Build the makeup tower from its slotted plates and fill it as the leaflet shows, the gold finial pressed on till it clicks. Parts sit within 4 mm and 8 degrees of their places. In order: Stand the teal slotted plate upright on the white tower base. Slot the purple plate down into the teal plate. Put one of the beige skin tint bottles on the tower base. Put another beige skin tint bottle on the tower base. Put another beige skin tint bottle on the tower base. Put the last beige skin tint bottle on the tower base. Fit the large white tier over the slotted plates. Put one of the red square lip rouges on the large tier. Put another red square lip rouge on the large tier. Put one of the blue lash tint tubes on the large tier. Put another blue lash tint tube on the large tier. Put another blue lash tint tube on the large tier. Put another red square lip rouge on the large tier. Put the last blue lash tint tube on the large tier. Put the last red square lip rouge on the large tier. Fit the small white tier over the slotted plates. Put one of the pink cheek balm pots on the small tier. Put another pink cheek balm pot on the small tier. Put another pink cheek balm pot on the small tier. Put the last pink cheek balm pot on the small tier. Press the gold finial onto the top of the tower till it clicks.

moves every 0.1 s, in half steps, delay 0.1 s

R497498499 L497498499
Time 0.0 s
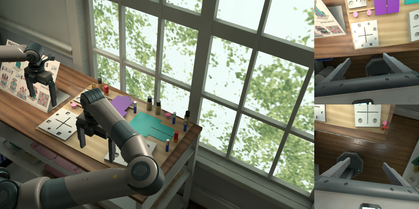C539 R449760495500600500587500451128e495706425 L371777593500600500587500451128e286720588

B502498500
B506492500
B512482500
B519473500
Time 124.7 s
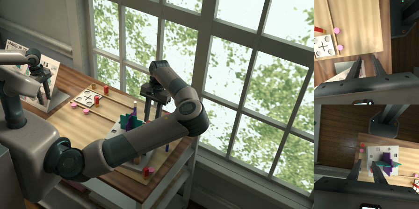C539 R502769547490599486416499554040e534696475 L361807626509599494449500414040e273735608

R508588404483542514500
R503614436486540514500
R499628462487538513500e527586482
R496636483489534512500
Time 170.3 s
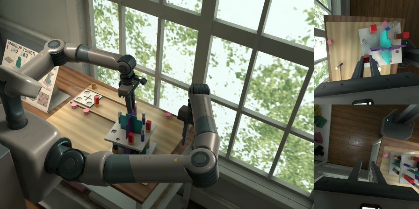C539 R542772520496600491413501550036e540714441 L477784585508600497463500407019e389719609

L496508501
L497508499
L497508499
L497508499
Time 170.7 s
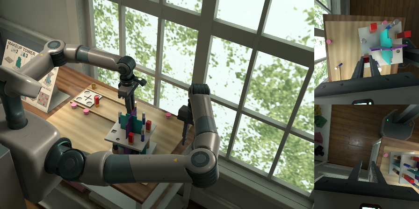C539 R542772520496600491413501550036e540714441 L477785585508600497463500407019e389720609

L497506499
hold
hold
hold
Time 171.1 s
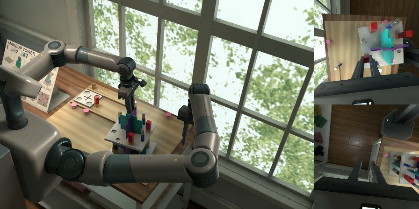C539 R542772520496600491413501550036e540714441 L477787585509600497463500407019e389721610

L496498498500500500521
hold
hold
hold
L497494499
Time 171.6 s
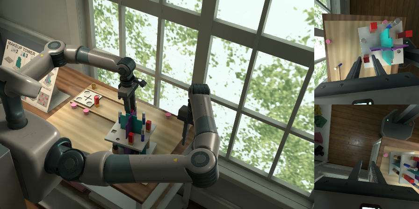C539 R542772520496600491413501550036e540714441 L477787585508600497463500407040e389721610

L496476501
L493454504
L492434517500496500500
L492428539500488500500
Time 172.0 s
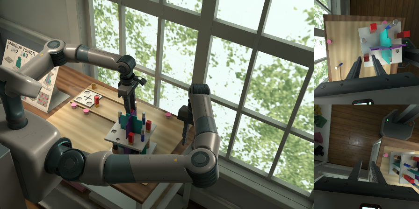C539 R542772520496600491413501550036e540714441 L477783585508600497463500407040e389719610

L496448577500476500500e490472499
L499472611500466500500
L502492638500460500500
L503502646500456500500
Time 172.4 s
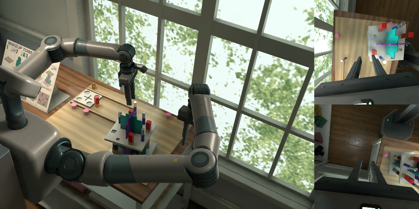C539 R542772519496600491413501550036e540714441 L477775597509600498475500403040e386715610

L503506649500454500500
L503508649502454499500e523514492
L502516645503452501500
L504528636503450501500
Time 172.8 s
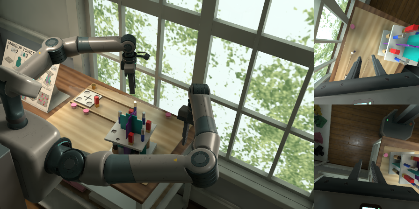C539 R542772520496600491413501550036e540714441 L478776621508600499500499400040e387717610

L502552616503448501500
L501576595502448499500
L499604563502450499500
L497624535502454499500e521570498
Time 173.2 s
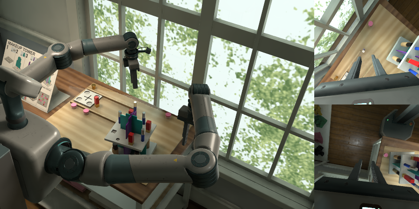C539 R542772520496600491413501550036e540714441 L478785639508600501528499404040e393722607

L497628514503462501500
L499620503503470501500
L500596500502480499500
L500574500
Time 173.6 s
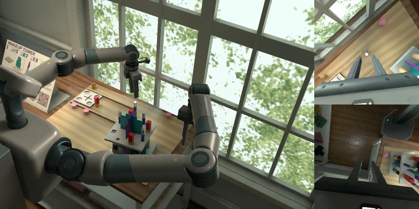C539 R542772520496600491413501550036e540714441 L479805643507600503547500412040e394732608

L498542501
L497522499
hold
hold
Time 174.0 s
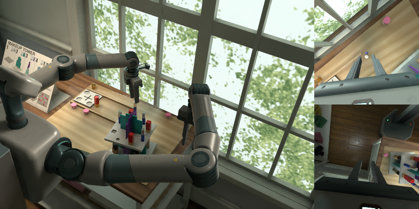C539 R542772520496600491413501550036e540714441 L479812643507600504550500413040e395738607

hold
hold
L497516499500500500496
L497536499502500499500
L500552500
